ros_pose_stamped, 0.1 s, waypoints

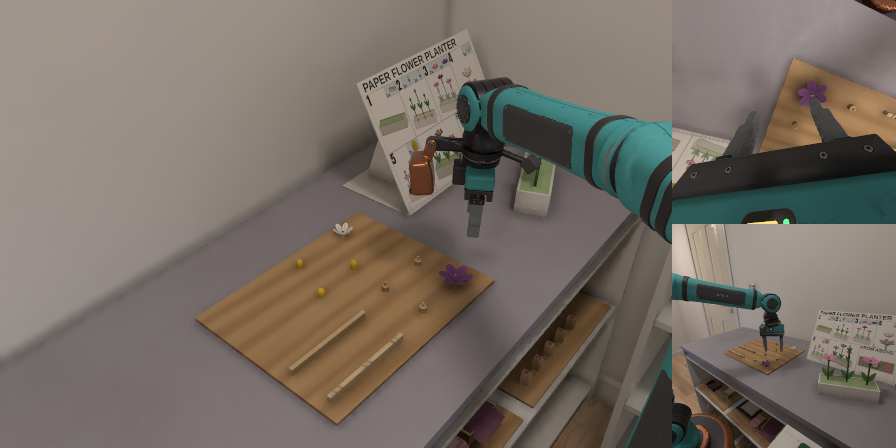R 562 -90 122, 0 0 -100, -81 59 0, 67. Camera -219 568 819, 73 -36 -58, -45 -89 -1
pose: {position: {x: 0.5620, y: -0.0898, z: 0.1218}, orientation: {x: 0.453, y: -0.891, z: -0.001, w: 0.000}}
gripper: {position: 0.0668}

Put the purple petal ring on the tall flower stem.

pose: {position: {x: 0.5347, y: -0.0434, z: 0.0959}, orientation: {x: 0.434, y: -0.901, z: -0.001, w: 0.001}}
